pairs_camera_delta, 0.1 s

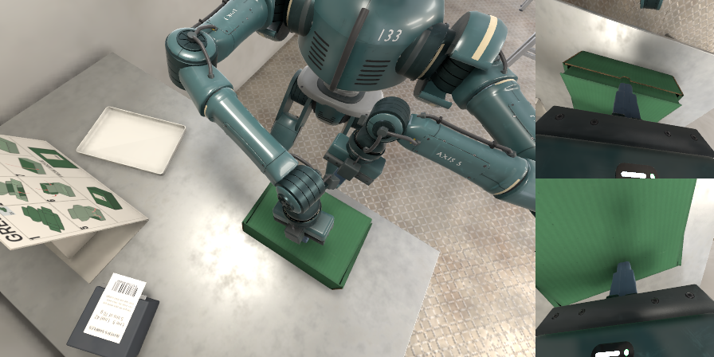R 83 132 568, 15 55 82, 83 37 -41, 0. L 157 11 597, -24 54 81, 84 53 -11, 0. Base. Camera 670, 6 -43 -90

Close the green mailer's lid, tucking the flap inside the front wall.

R: position x=-1 y=+0 z=+5 rotation rx=+0.5 ry=-0.1 rz=+0.0 | L: position x=-2 y=+15 z=-20 rotation rx=+2.7 ry=+2.3 rz=-0.5 grip=+1 | base forward=+0 left=+0 turn_left=+0.0
